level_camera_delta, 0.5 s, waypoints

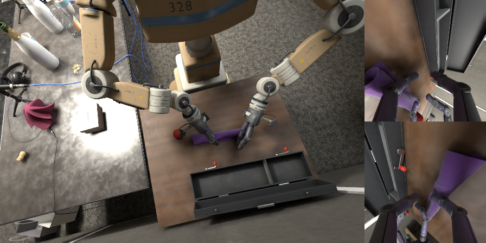R 28 750 169, 50 77 -41, -26 58 77, 24, tips 0 -22 146, 0 19 146. L 128 747 148, -39 52 -76, -4 -83 -55, 27, tips 0 22 146, 0 -22 147. Base. Camera 797, -13 94 31, 99 14 0

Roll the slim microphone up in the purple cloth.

R500504501500500500503t500500500i500504501 L496490523531504497502t500500500i500499500 B501499500
